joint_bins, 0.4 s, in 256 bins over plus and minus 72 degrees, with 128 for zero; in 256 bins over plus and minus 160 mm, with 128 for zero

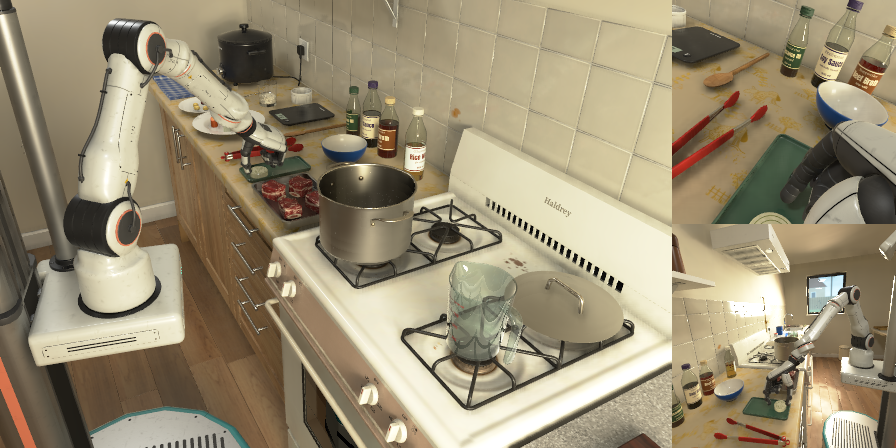R joints -55 25 106 -46 15 77, 449 566 25, -11 29 -95, 94 33 -1, 42, tips 21 23 177, 21 110 178, 9 62 105, -14 57 94, -30 55 84. Torso joints 536. Base. Camera 257 -1072 793, 22 83 -51, 97 -25 0

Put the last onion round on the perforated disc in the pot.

128 130 127 125 127 132 78 128 128 128 128 128 128 128 128 128 128 128 128 128 128 128 128 128 128 128
